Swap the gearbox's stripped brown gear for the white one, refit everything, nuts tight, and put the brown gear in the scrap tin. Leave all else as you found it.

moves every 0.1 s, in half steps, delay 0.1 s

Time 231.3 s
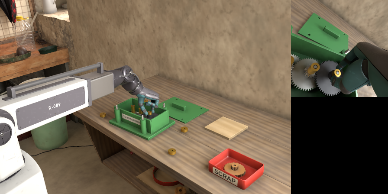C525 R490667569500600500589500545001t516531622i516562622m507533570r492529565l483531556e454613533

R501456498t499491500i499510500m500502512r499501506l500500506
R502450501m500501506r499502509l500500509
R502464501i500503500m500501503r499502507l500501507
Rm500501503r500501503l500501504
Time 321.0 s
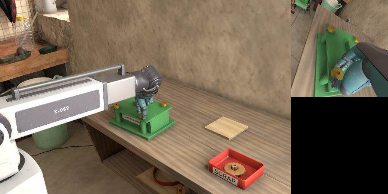C525 R482661553500600500472500596021t515528622i523564623m506565623r492529564l483531556e476608510

R501502498500500500500t501517495i499491498m500491497r500500499
R504504498t500506498i500497499m500497499l501500500
R518504494t500499500i500501500m500501500r499500500l499500500
R532504490r499500500l499500500
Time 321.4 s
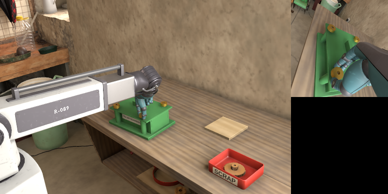C525 R482661553500600500472500596022t515528622i524564623m506565623r492529564l483531556e476608510

R540504487t499498500r500500499l500500501
R537504484t500497500i498494499m500501500r501500500l501500500
R525502477t500496500i498492499m500503500
R513502466t500494501i499496499m500507500r500500503l500500502
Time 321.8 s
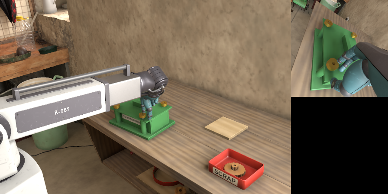C525 R489661551500600501472500596029t515527621i524575624m506566623r492529564l482531556e482608509

R498500465t500496501i500498499r499501507l500499506
R485500469i501500499r499501506l500500510
R475500477r499501505
R469500484i502503500r500501503l500501504
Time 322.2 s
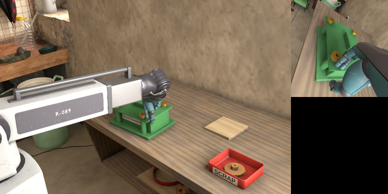C525 R490661545500600500473500596034t515522622i522570623m506572623r492529569l482530560e481608503

R468500489i502504500r500501503l500501502
R468502491i500503500r500501503l500501502
R467504501m501504501r500501503l500501502
R467502514m501506501r500501503l500501502
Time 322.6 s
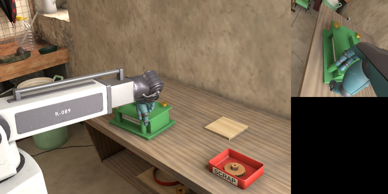C525 R483661541500600501473500596034t515522622i524573622m506569622r492531574l482531566e475608500

R474502528i500500501m501508502l500501504
R487502537m501509502r500500502
R505502538m500510502
R518502531m500509501
